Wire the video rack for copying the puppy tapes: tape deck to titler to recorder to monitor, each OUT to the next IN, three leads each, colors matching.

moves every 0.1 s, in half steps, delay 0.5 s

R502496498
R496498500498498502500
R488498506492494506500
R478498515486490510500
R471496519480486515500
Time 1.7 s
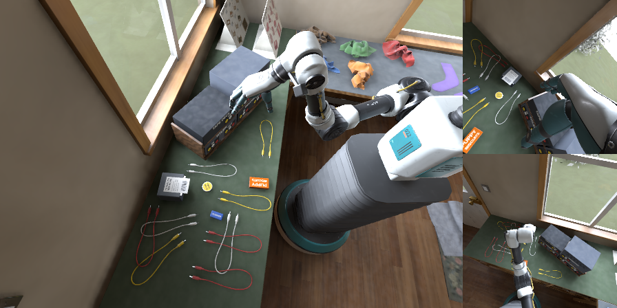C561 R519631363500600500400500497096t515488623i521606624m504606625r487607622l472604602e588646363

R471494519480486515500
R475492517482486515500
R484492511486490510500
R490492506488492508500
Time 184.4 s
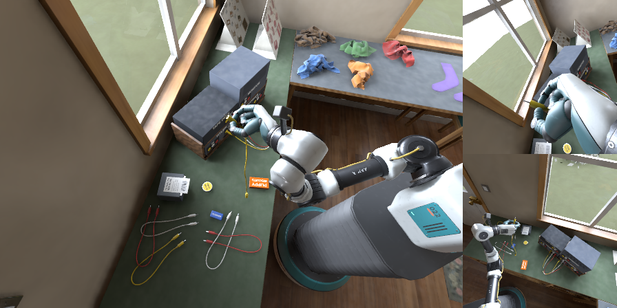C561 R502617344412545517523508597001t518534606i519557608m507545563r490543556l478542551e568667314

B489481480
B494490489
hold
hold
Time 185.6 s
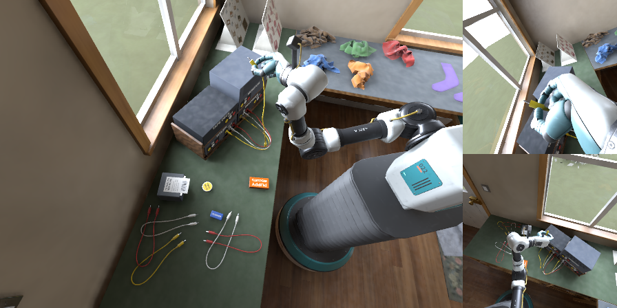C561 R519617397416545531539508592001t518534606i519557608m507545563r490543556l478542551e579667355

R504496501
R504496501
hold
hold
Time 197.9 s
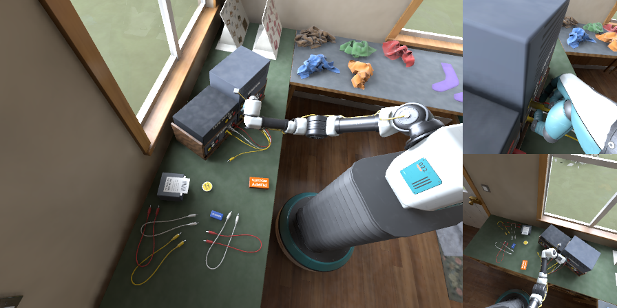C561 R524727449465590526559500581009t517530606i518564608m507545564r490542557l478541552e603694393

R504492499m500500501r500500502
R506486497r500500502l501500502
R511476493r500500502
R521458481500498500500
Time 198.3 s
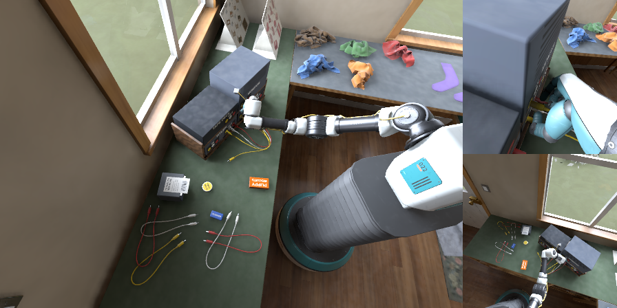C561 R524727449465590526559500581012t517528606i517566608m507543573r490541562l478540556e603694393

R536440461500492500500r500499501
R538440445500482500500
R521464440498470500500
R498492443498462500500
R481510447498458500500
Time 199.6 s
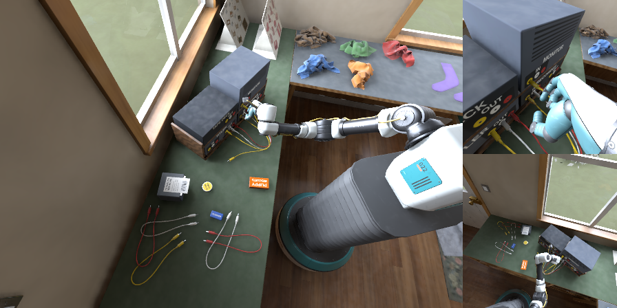C561 R525720429458590510525501597011t517529606i517566608m507543574r490540566l479540559e615703395

R490536454498458502500
R490530454498456502500
R491522452498456502500
R493516451498458502500
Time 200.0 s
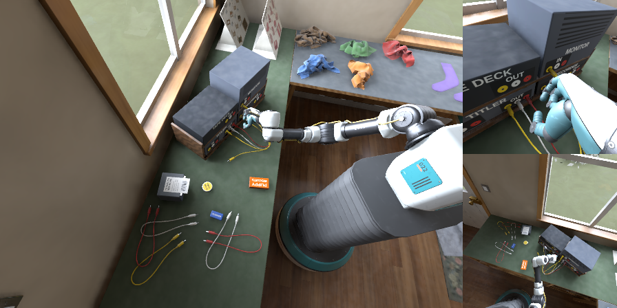C561 R521725419454589498497501600011t517529606i517566608m507543574r490540566l479540559e621707393

R491516448500458502500
R491524448499458504500
R494536455499462506500
R497554467499474504500
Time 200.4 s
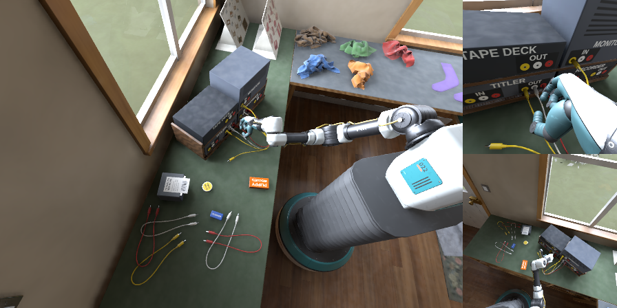C561 R519732409456588484469501595011t517529606i517566608m507543574r490540566l479540559e627710393

R501560480499486504500
R501552490500494502500
R503534496
hold
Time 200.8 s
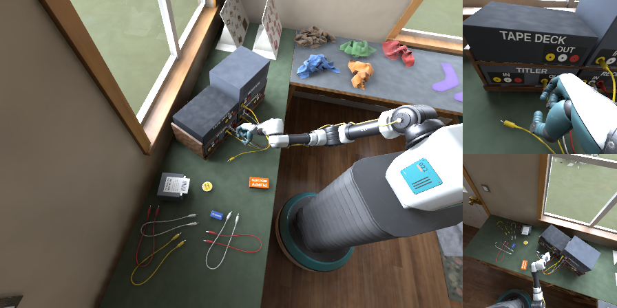C561 R517736400461588472444501583011t517529606i517566608m507543574r490540566l479540559e630711393

hold
hold
R482508483500502500500
R466520467
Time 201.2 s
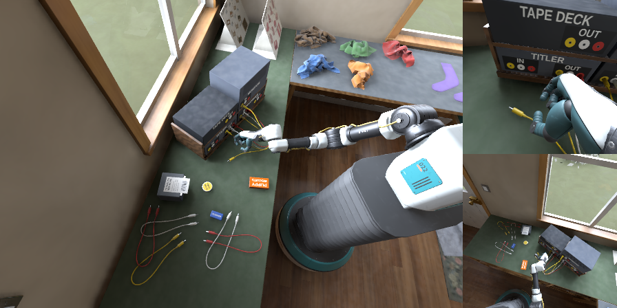C561 R517747395463587467434500575011t517529606i517566608m507543574r490540566l479540559e632713390

R457528460500504500500
R466530467502504500500
R477532477502504500500
R488534486
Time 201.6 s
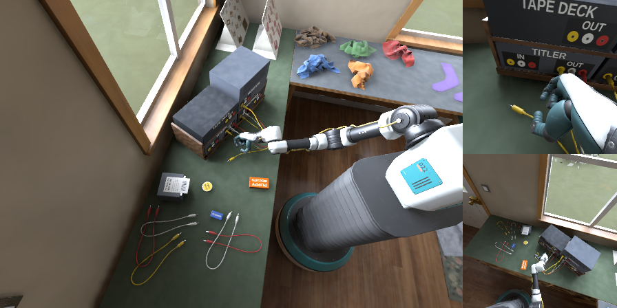C561 R516749395463587467433500575011t517529606i517566608m507543574r490540566l479540559e632714390

R495532493500502500500
R500530498
R502524498
R502516498
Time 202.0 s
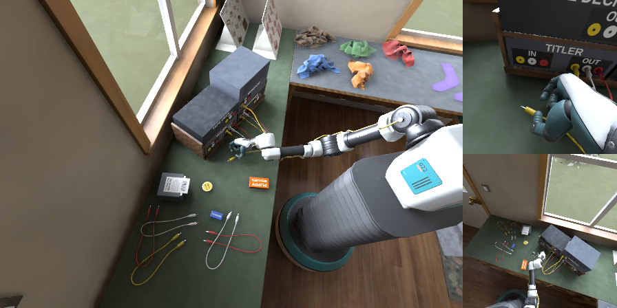C561 R509756388462587468435500576011t517529606i517566608m507543574r490540566l479540559e625714380

R502508498
R502506498
hold
hold
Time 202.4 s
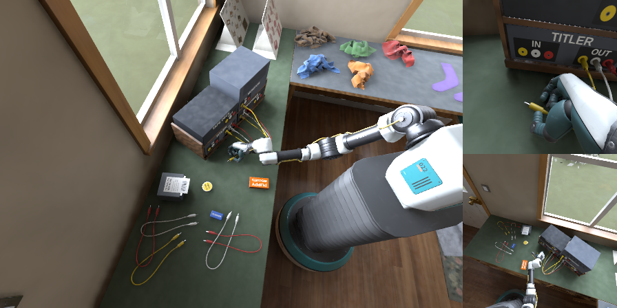C561 R508762387462587468436500577011t517529606i517566608m507543574r490540566l479540559e623713377

hold
Rt501505500i501495500
Rt500505500
Ri500495500
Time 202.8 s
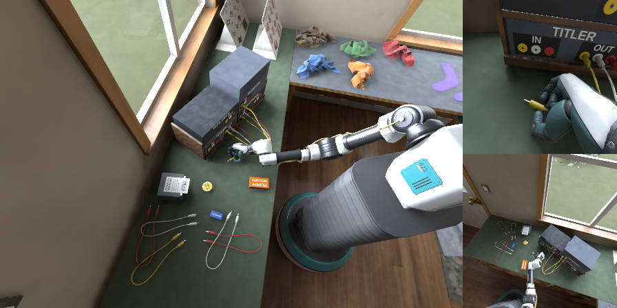C561 R508764387462587468436500577011t517529606i517566608m507543574r490540566l479540559e622713376

Ri500495500
Ri500495500
Rt500498500i501495500
Rt500500499i500498499
Rt500505498i501495497m500500498r500501498l500500499
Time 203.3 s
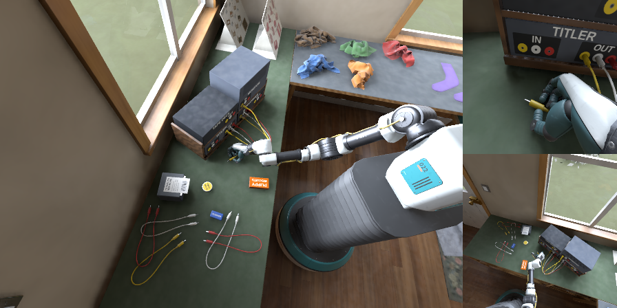C561 R508764387462587468436500577005t518532606i518561608m507543574r490540566l479540559e622713376

Rt501510496i502492495m500500497r500500497l500500497
Rm500500497
Ri501492496m500500497r500500497
Rt501508497m500500497r500500497l501501498
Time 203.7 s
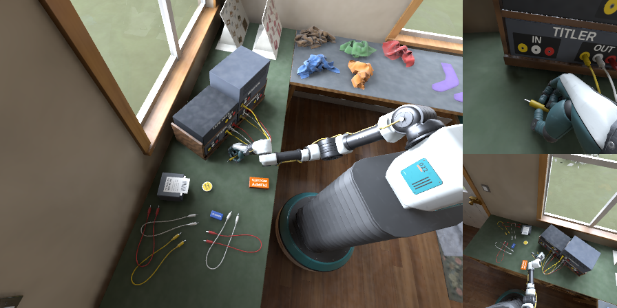C561 R508764387462587468436500577003t518532606i519557608m507543574r490540566l479540559e622713376

Ri501491496m500500497l501501498
Rt501508497m500500497r500500497l500501498
hold
R502498498500502500500m500500497r500501497l500500498
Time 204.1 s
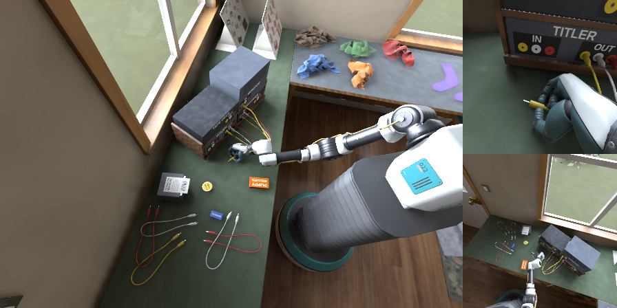C561 R508765387462587468436500577000t518535605i520556607m507543571r490540563l479540557e622713376

R504486501504508501500
R508470501508516499500t501509496m500500497l500501498
R510448503512526502500t501507497i501493496m500501498r499501499
R512432504512536504500t500504498i500495497r499501499l500501498
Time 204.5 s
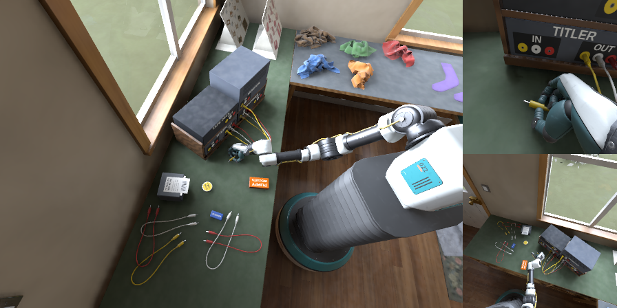C561 R508765387462587468436500577000t518535605i519556607m507543567r491540560l479541554e622713376

R513424506511540508500i500496498m500502499r499501499
R513422506507542509500t501505498i501495497r500501499
R516424512504540513500t501506497i501493496r500501499
R520426517502540514500t501507497
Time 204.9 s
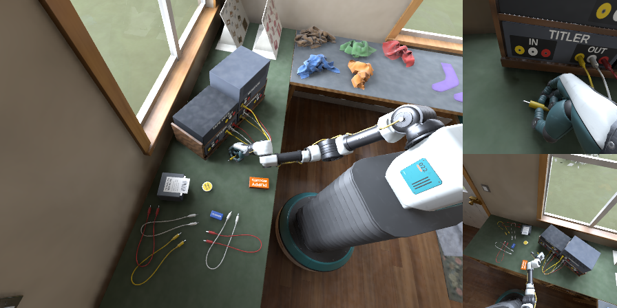C561 R508762388460588474441498581000t518535606i519556608m507543564r491541557l478541552e623714375

R529430526502540514500t501508496i501492495r500501500
R535434535500542516500i502491495
R544446549500542514500
R552456560500542512500t502509496i502490495
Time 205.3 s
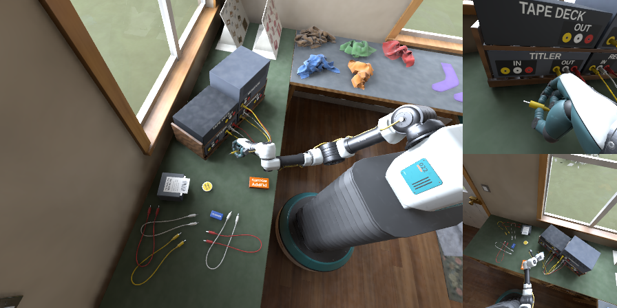C561 R510748390451587491465490593001t517535606i519557608m507545563r490542556l478542551e623715371

R562472573499542508500
R569486582497540506500
R572498591496540501500
R575502595494538499500
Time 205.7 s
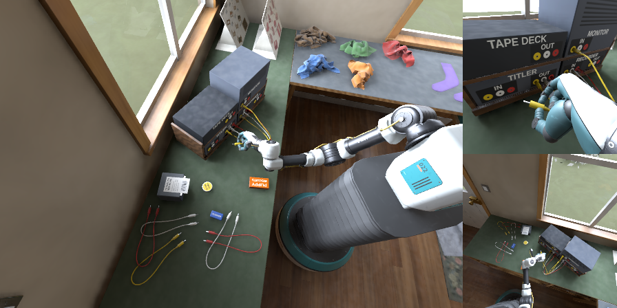C561 R516734398441581507495488599001t517535606i519556608m507545563r490543556l478542550e625715370

R575504595494536497500t501508496i501492495
R577506596494536497500t501507497
R576506593495534495500t501508496
R574506593497532492500t501507497
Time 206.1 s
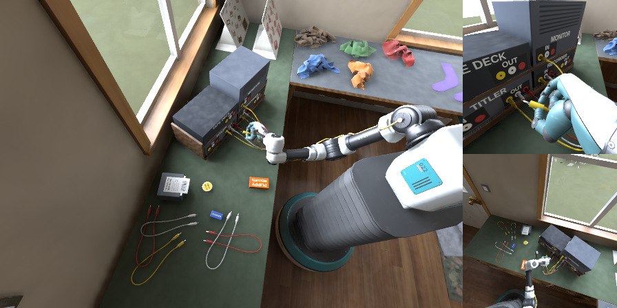C561 R527731411441578520519489598001t517535606i519556608m507545563r490543556l478542550e628715377

R574506593500528488500t501508496
R573506595502528484500t501509496i502491495
R571508595503526482500
R561516595503524482500
